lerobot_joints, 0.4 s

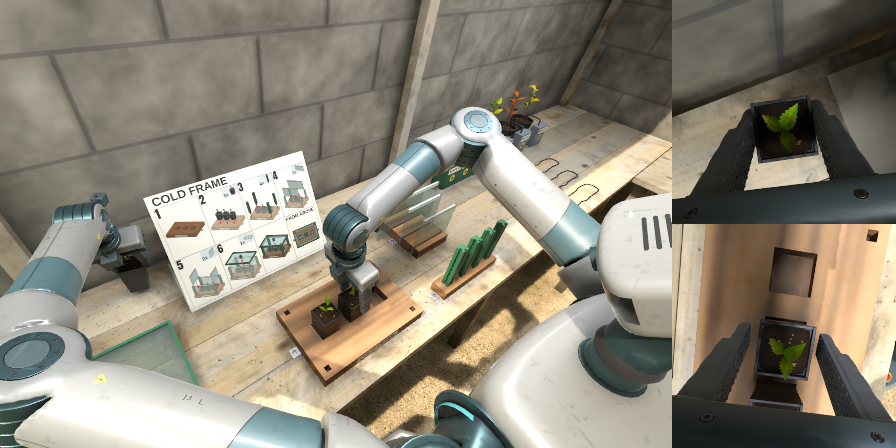R joints 109 1 -104 108 -75 84 6, 452 57 937, 3 -21 -98, -99 -12 0, 68. L joints 105 52 -116 67 -75 56 5, 791 500 931, 40 -10 -91, -12 -99 6, 53. Torso joints 646. Base. Camera 74 390 1612, 62 -42 -67, -51 -86 7
{"right_j1.pos": 108.5, "right_j2.pos": 0.7, "right_j3.pos": -103.9, "right_j4.pos": 107.8, "right_j5.pos": -74.9, "right_j6.pos": 84.2, "right_j7.pos": 5.7, "right_grip.pos": 53, "left_j1.pos": 104.9, "left_j2.pos": 52.3, "left_j3.pos": -116.3, "left_j4.pos": 67.5, "left_j5.pos": -75.2, "left_j6.pos": 55.9, "left_j7.pos": 5.5, "left_grip.pos": 41, "t1.pos": 645.5, "forward.pos": 0.0, "left.pos": 0.0, "turn_left.pos": 0.0}

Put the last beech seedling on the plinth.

{"right_j1.pos": 116.9, "right_j2.pos": 5.7, "right_j3.pos": -96.9, "right_j4.pos": 108.2, "right_j5.pos": -65.6, "right_j6.pos": 90.1, "right_j7.pos": 1.6, "right_grip.pos": 48, "left_j1.pos": 114.6, "left_j2.pos": 50.4, "left_j3.pos": -116.3, "left_j4.pos": 64.0, "left_j5.pos": -71.7, "left_j6.pos": 66.3, "left_j7.pos": 3.7, "left_grip.pos": 39, "t1.pos": 644.9, "forward.pos": 0.0, "left.pos": 0.1, "turn_left.pos": 0.0}
